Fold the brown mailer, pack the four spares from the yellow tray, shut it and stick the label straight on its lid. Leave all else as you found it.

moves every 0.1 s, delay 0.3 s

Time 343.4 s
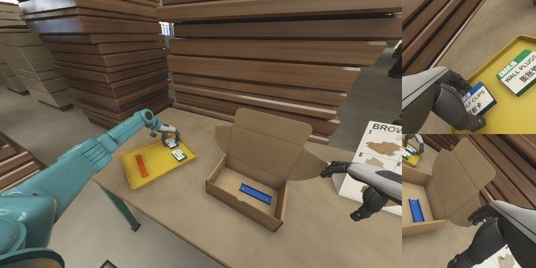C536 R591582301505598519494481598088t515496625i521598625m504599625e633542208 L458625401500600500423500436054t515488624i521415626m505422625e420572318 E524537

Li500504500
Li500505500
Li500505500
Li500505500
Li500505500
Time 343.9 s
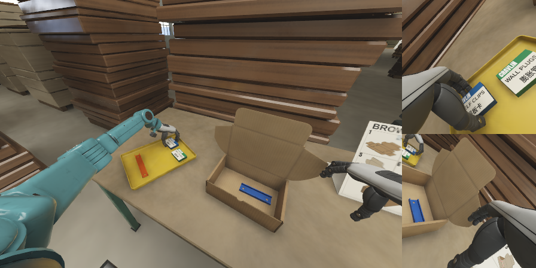C536 R591582301505598519494481598088t515496625i521598625m504599625e633542208 L458625401501600500423500436053t515488624i521419626m504422625e421572318 E524537

Li500506500
Li500506500
Lt500496500i500503499m500501500
Lt501492500i500504499m500502500
Lt501487499i500506498m500504499
Li500507499
L500500499i500509499m500504499
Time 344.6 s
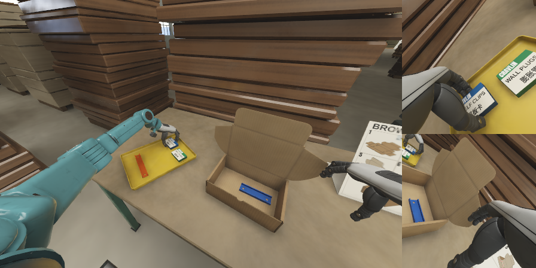C536 R591582301505598519494481598088t515496625i521598625m504599625e633542208 L458625401501600500423500436049t515487625i521424625m504423625e421572318 E524537

L500495500
L500489500e494493501
L500489500
hold
hold
hold
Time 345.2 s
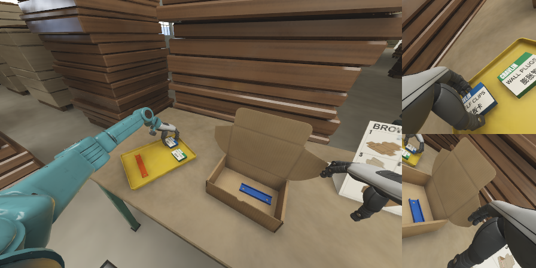C536 R591581301505598519494481598088t515496625i521598625m504599625e633542208 L457622400500600500423500436047t515487624i522424626m504424625e419570318 E524537

L500489500
L501477500
L503465497
L508460491500499500500
L517466480500497500500
L527478469500496500500
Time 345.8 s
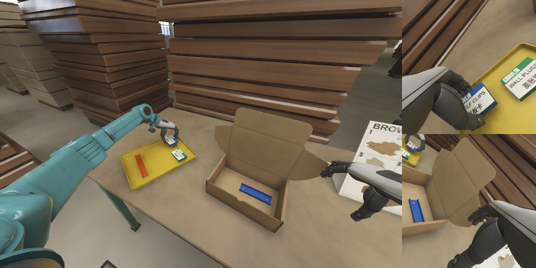C536 R591581301505598519494481598088t515496625i521598625m504599625e633542208 L458615400500600500423500436047t515487625i522425626m504424625e417567319 E524537

L532488463500495500500
L534492461500495500500
L535494460499495500500
L535495460499495499500
L535495460499495499500
